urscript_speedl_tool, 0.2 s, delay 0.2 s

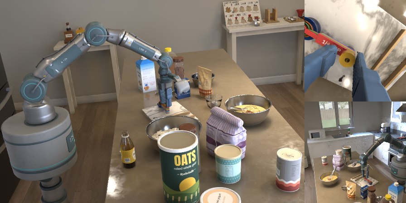R 12 783 1814, 0 100 0, 57 0 -82, 34. Base. Camera 853, -4 39 92, 100 10 0

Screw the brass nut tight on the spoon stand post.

speedl(in_tool([0.035, -0.010, -0.003, 0.02, 0.00, -2.15]), a=5)
rq_move(159)
set_base([0.000, 0.000, 0.00])
